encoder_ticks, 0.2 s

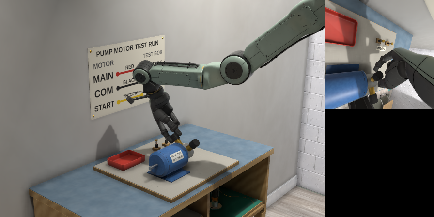R joints -3 42 47 -18 -109 46, 618 -10 121, -68 18 -71, 36 -76 -54, 7, tips 3 38 149, 37 75 150, 8 53 91, -13 48 82. Torso joints 789. Base. Camera -63 1484 751, 42 -86 -30, -90 -44 0
2018,2523,2578,1841,812,2568,7,3,38,149,37,75,150,8,53,91,-13,48,82,789,0,0,2048

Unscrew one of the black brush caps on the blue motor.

2019,2524,2577,1842,812,2568,18,18,30,149,22,81,150,8,53,91,-13,48,81,789,0,0,2048
